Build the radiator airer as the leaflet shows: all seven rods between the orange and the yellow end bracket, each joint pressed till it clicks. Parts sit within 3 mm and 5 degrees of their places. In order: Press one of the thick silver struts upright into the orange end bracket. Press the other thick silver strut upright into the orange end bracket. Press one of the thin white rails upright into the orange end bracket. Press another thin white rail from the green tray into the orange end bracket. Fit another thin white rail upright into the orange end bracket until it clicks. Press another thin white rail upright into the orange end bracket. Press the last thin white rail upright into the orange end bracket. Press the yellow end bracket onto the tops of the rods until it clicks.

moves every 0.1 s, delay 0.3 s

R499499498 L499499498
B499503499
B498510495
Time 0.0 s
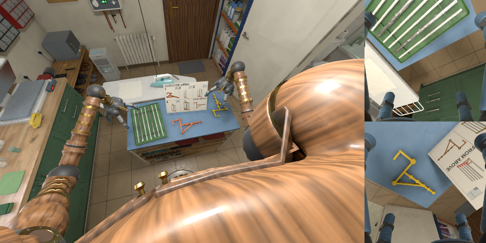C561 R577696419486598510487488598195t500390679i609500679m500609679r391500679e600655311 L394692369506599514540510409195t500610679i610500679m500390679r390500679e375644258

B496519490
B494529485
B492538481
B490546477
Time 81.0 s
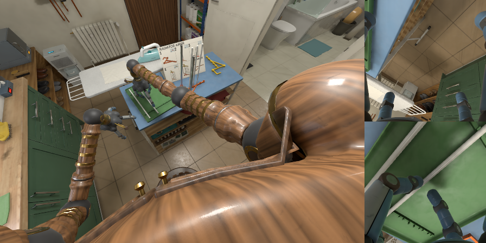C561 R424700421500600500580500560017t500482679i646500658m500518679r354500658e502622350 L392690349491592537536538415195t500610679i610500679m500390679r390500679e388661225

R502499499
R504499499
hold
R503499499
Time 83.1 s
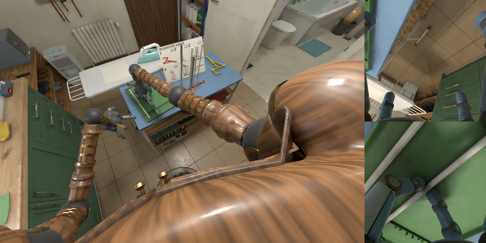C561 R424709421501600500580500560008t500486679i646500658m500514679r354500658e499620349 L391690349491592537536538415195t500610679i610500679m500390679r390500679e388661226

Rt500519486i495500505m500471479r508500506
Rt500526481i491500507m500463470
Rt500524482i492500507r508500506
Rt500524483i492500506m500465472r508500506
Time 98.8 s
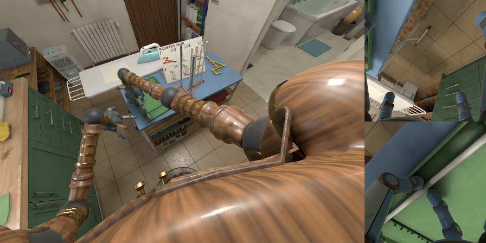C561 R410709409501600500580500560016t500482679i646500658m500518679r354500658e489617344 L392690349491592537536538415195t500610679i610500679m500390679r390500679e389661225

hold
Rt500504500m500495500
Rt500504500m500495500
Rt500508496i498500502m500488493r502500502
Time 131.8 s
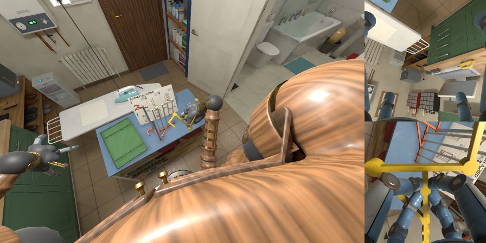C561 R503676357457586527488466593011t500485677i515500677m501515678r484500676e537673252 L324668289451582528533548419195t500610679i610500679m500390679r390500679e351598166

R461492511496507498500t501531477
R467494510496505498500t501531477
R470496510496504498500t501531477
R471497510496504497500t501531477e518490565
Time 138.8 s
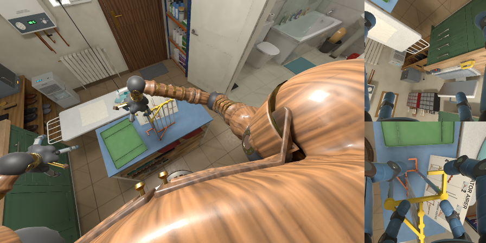C561 R424667353466593515518491598089t500446679i554500678m500554679r445500679e545636354 L324669288451582528533548419195t500610679i610500679m500390679r390500679e352598164

hold
hold
hold
hold
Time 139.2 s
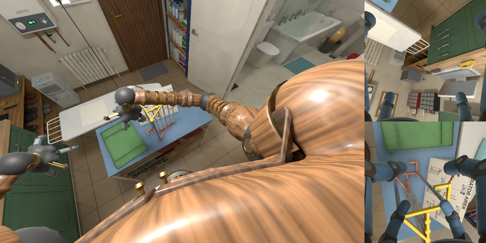C561 R421666347469593519520486597089t500446679i555500678m500554679r445500679e539635354 L325668288451582528533548419195t500610679i610500679m500390679r390500679e352598165

hold
hold
hold
hold
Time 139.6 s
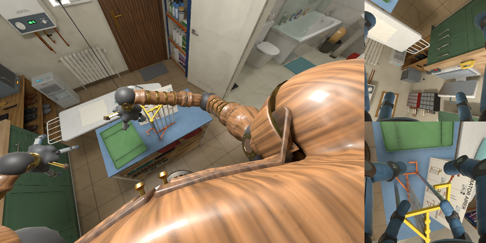C561 R421666347469593519520487597089t500446679i555500678m500554679r445500679e539635354 L324668288451582528533548419195t500610679i610500679m500390679r390500679e352598164

hold
hold
hold
hold
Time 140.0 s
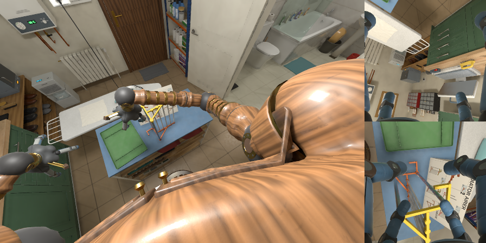C561 R421666347469593519520487597089t500446679i555500678m500554679r445500679e539635354 L324668288451582528533548419195t500610679i610500679m500390679r390500679e352598165

hold
hold
hold
hold
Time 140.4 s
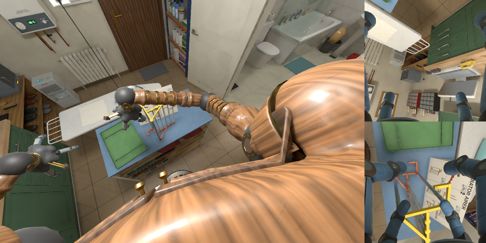C561 R421666347469593519520487597089t500446679i555500678m500554679r445500679e539635354 L324668288451582528533548419195t500610679i610500679m500390679r390500679e352598164

hold
hold
hold
hold
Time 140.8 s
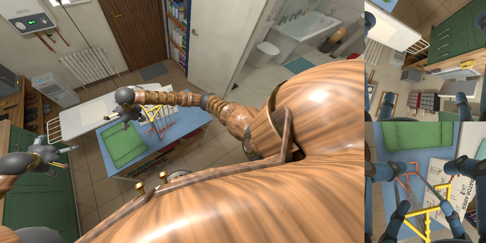C561 R421666347469593519520487597089t500446679i554500678m500554679r445500679e539635354 L324668288451582528533548419195t500610679i610500679m500390679r390500679e352598164

done
